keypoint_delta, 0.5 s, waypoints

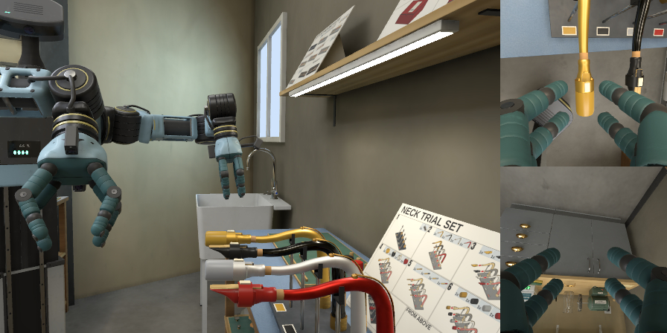R -217 115 453, 20 81 -55, 94 0 34, 45, tips 18 -31 131, 19 31 131, -19 31 131, -19 -30 131. L -39 129 925, 16 96 -23, 8 -25 -97, 30, tips 19 23 131, 19 -23 131, -19 -23 131, -19 23 131. Base. Camera 427, 0 7 100, 100 -1 0

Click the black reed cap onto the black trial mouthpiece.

R501501499503499502495499499t500500500i500500500m500500500r500500500 L501500499499501500499501500t500500500i500500500m500499500r500501500 B519550582
